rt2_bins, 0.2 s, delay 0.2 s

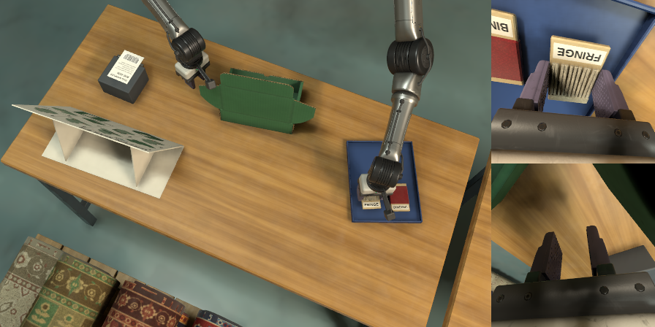R 485 -167 131, 0 0 -100, 96 -30 0, 33. L 566 470 35, 0 0 -100, 47 -88 0, 55. Base. Camera 1174 362 1449, -35 -18 -92, -44 90 -1

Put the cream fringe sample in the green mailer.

0 128 128 128 128 128 128 164 104 109 141 127 128 122 121 128 128 128
